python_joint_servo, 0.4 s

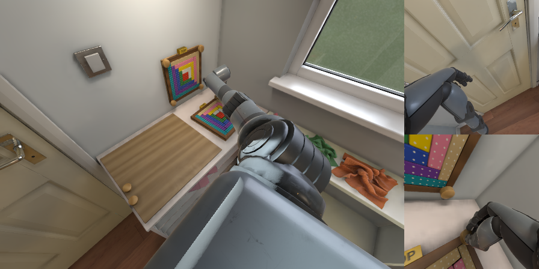R joints 35 51 -3 29 27 -46 32, 550 -751 53, 0 0 -100, 56 -83 0, 7, tips 16 35 123, 25 59 124, 6 58 124, -13 40 67. L joints 1 45 24 119 49 -90 5, 493 475 235, 0 0 -100, -100 0 0, 96, tips 17 13 122, 29 -106 123, 6 -107 125, -18 -107 121. Torso joints 690. Base. Head -50 51. Camera 96 -54 640, 40 -49 -77, -77 -64 0
right.servo_j([0.606, 0.881, -0.061, 0.501, 0.472, -0.803, 0.564])
right.gripper.move(0.007)
right.move_thumb(0.016, 0.035, 0.123)
right.move_index(0.025, 0.059, 0.124)
right.move_middle(0.006, 0.058, 0.124)
right.move_ring(-0.013, 0.040, 0.067)
left.servo_j([0.011, 0.787, 0.412, 2.069, 0.861, -1.565, 0.093])
left.gripper.move(0.096)
left.move_thumb(0.017, 0.013, 0.122)
left.move_index(0.029, -0.106, 0.123)
left.move_middle(0.006, -0.107, 0.125)
left.move_ring(-0.018, -0.107, 0.121)
torso.move(0.690)
base.move(0.000, 0.000, 0.000)
head.move(-0.878, 0.888)

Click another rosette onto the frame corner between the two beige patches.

right.servo_j([0.539, 0.891, -0.023, 0.617, 0.456, -0.864, 0.592])
right.gripper.move(0.009)
right.move_thumb(0.017, 0.034, 0.124)
right.move_index(0.025, 0.058, 0.125)
right.move_middle(0.006, 0.060, 0.125)
right.move_ring(-0.013, 0.041, 0.066)
left.servo_j([0.011, 0.788, 0.414, 2.070, 0.863, -1.567, 0.093])
head.move(-0.876, 0.888)
